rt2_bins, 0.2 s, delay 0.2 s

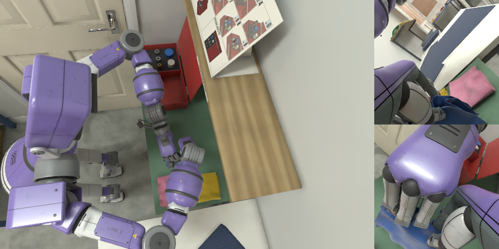R 495 -30 131, 14 -23 -96, -7 97 -24, 0, tips 15 34 124, 21 48 125, 5 49 126, -13 47 122. L 429 -35 131, 29 -24 -93, -7 96 -27, 0, tips 14 -37 124, 21 -53 125, 3 -50 127, -13 -48 122. Base. Camera 364 -247 1113, 15 34 -93, 98 -15 11

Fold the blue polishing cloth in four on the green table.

0 128 128 128 128 128 128 255 128 128 128 128 128 128 128 128 128 128 128 128 128 128 128 128 128 128 255 128 128 128 128 128 128 128 128 128 128 128 128 128 128 128
